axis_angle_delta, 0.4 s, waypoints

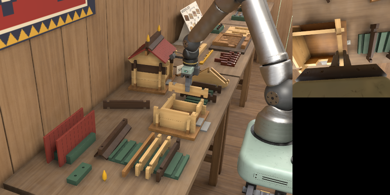R 438 -238 129, 0 0 -100, -1 -100 0, 11. Base. Camera 78 1155 787, 34 -83 -45, -92 -38 1

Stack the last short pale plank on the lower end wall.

position: 0.1 0.8 -0.7; rotation: 0.98 0.08 0.16 0.2; gripper: 0.0
